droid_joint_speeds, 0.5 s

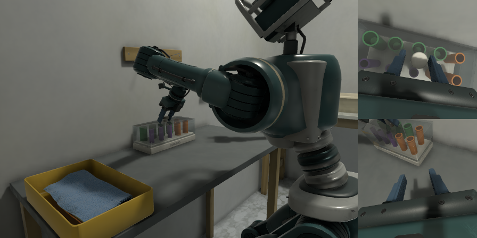R joints 82 89 -91 135 -106 28 12, 429 -226 130, 64 54 -55, 65 -76 1, 50. L joints 108 10 -110 86 -106 67 84, 578 -4 126, 57 1 -82, 2 -100 0, 49. Torso joints 286. Base. Camera -237 741 345, 68 -70 -20, -72 -69 -2

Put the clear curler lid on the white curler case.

[0.00, 0.00, 0.00, 0.01, -0.01, 0.00, 0.01, 0.55, 0.05, 0.02, 0.03, 0.05, 0.03, 0.04, 0.00, 0.55, 0.000, 0.000, 0.000, 0.000]
